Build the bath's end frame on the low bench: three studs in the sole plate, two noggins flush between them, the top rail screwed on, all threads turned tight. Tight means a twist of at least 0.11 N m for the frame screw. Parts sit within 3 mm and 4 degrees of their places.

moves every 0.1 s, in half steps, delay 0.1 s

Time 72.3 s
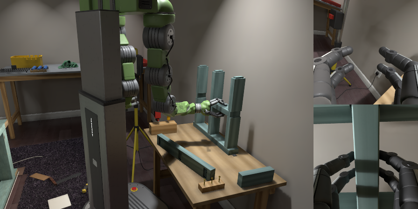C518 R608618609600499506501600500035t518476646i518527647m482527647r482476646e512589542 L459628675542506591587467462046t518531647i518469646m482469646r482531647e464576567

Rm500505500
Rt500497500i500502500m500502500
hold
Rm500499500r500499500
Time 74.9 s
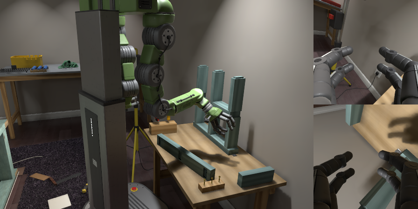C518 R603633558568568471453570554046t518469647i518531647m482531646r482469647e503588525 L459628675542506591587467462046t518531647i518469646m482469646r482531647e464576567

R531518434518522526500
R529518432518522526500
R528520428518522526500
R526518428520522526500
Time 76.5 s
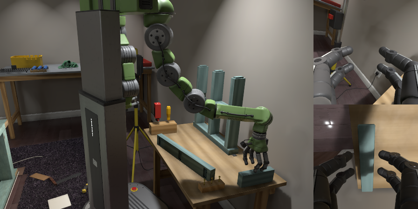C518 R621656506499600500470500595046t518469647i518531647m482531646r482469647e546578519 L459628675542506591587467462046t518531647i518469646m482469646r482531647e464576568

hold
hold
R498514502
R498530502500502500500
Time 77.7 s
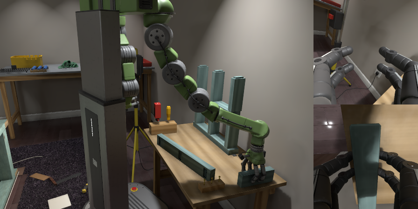C518 R621671506499600500470500595036t518474647i518526647m482526646r482474647e551577519 L459628675542506591587467462046t518531647i518469646m482469646r482531647e464576568

Rt500505500i500495500m500495500r500505500
Rt501500500i500499500m500501500r500502500
Rt500511496i500484495m500485495r500515495
Rt500522491i500469487m500469487r500530487
R498494502t500529486i500459478m500459478r500540478
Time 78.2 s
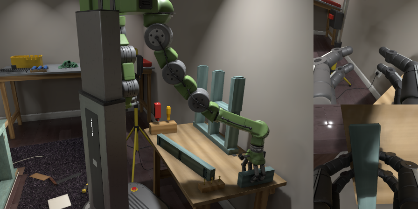C518 R620671506500600500470500595030t518477646i518524647m482524646r482477646e551577519 L459628675542506591587467462046t518531647i518469646m482469646r482531647e464576568

R498474500m500460479
R498454502498498498500i500461479
R491444517494494494500
R477446536491488487500
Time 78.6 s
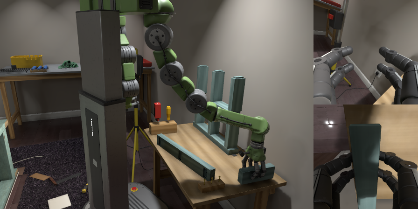C518 R620665506501600499469501595028t518479646i518523646m482523646r482478646e548578519 L459628675542506591587467462046t518531647i518469646m482469646r482531647e464576567

R462462553485482481500
R451478564482480478500
R442484568482478476500
R441482566482476474500
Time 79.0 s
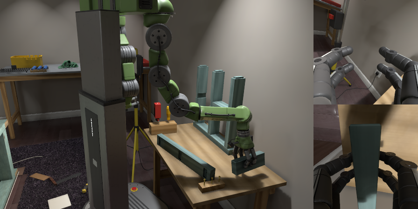C518 R611658520518598487457520588028t518479646i518523646m482523646r482478646e523587527 L459628675542506591587467462046t518531647i518469646m482469646r482531647e464576567

R437480563484476475500
R435476563484476477500
R435476563484476477500
R437474563486474475500
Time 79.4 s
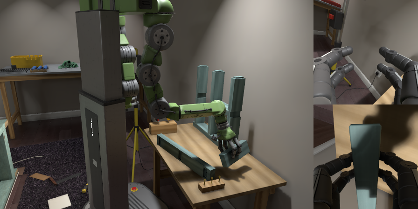C518 R598653534538590479447539575028t518479646i518523646m482523646r482478646e500589526 L459628675542506591587467462046t518531647i518469646m482469646r482531647e464576567

R437474563488474475500
R441472562488474475500
R447472560490474475500
R455474563490472475500
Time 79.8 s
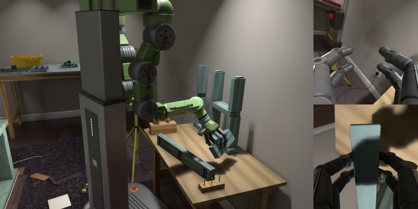C518 R587647545556581480443555562028t518479646i518523646m482523646r482478646e489587518 L459628675542506591587467462046t518531647i518469646m482469646r482531647e464576567

R465474567492472477500
R470474574492472475500
R478476580490474475500
R481476589490474475500
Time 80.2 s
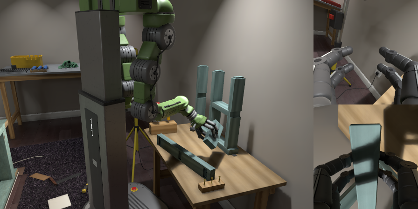C518 R580641563575565489445571543028t518479646i518523646m482523646r482478646e492586507 L459628675542506591587467462046t518531647i518469646m482469646r482531647e464576567

R484474599492474473500
R482474603492476473500
R480472603492476473500
R480470603492476473500
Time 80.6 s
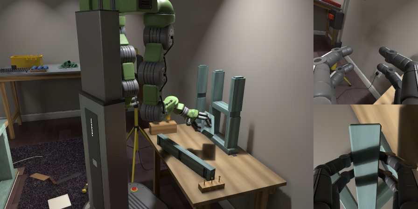C518 R577635582586551498452583530028t518479646i518523646m482523646r482479646e499588511 L459628675542506591587467462046t518531647i518469646m482469646r482531647e464576567

R480472601492478473500
R480472601492478473500
R478472603490478471500
R478472603490478471500
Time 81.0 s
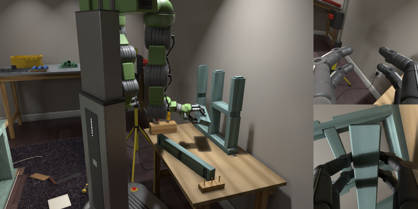C518 R573628608595529512469594516028t518479646i518523646m482523646r482479646e505590527 L459628675542506591587467462046t518531647i518469646m482469646r482531647e464576567

R476472602490478471500
R476472600488480471500
R476474600488482473500
R482474597490482475500
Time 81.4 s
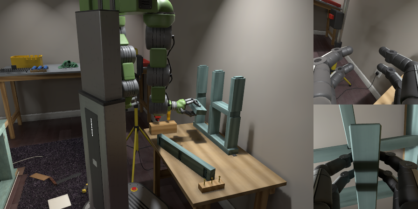C518 R568623628597512522487599505028t518479646i518523646m482523646r482479646e505590539 L459628675542506591587467462046t518531647i518469646m482469646r482531647e464576567

R502476580494486479500
R524482558497490486500
R533490535
R533496515500498500500
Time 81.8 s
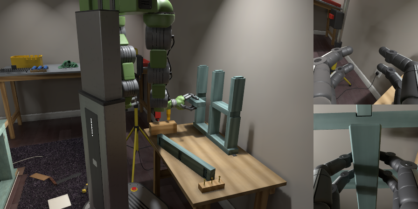C518 R571618645595499531501600500028t518479646i518523646m482523646r482479646e507586556 L459628675542506591587467462046t518531647i518469646m482469646r482531647e464576567

R520498502
R506500496
hold
R500498498
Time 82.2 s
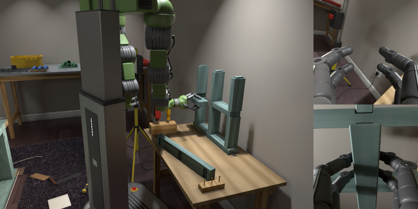C518 R574618645595500531500600500028t518479646i518523646m482523646r482479646e508586556 L459628675542506591587467462046t518531647i518469646m482469646r482531647e464576567

hold
hold
R500498498
R504496500t500527488i501460478m501460479r501538480
R510496501
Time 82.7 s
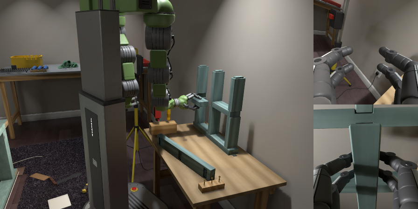C518 R574618646595500531500600500028t518479646i518523646m482523646r482479646e508586556 L459628675542506591587467462046t518531647i518469646m482469646r482531647e464576567

R510496501
R510496499
R510496501
R510496501
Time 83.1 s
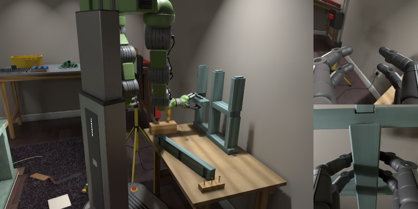C518 R577618646595500531500600500028t518479646i518523646m482523646r482479646e509586557 L459628675542506591587467462046t518531647i518469646m482469646r482531647e464576567

R510496503
R510498503
R510498503
R506498500
